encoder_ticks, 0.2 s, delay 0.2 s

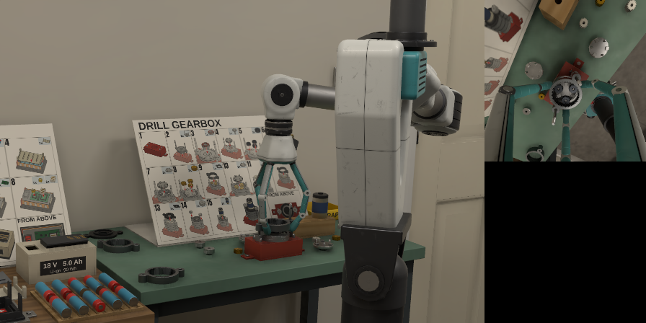R joints -43 69 43 127 -104 96 61, 278 -410 63, 0 0 -100, -77 64 0, 59, tips 0 -36 198, 33 19 199, -28 18 199. Torso joints 386. Base. Camera -153 1188 500, 30 -94 -18, -95 -31 4
1558,2835,2537,3496,865,3145,2747,59,0,-36,198,33,19,199,-28,18,199,386,0,0,2048

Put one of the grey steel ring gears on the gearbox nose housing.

1556,2833,2520,3488,853,3128,2741,44,0,-12,192,2,-3,189,1,1,189,386,0,0,2048
